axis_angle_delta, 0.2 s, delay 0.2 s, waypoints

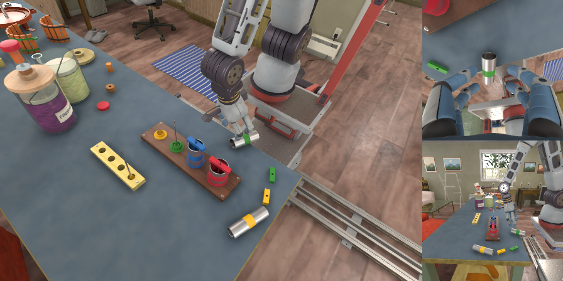R 574 30 95, -31 10 -95, -32 -95 0, 51, tips 18 -34 147, 18 34 147, -18 34 147, -18 -34 146. Camera 1034 262 623, -52 -37 -77, -64 77 6

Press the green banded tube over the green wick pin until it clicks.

position: -1.4 1.5 -2.3; rotation: 0.19 0.39 -0.90 4.6; gripper: 5.2; thumb: 0.0 0.0 0.0; index: 0.0 0.0 0.0; middle: 0.0 0.0 0.0; ring: 0.0 0.0 0.0
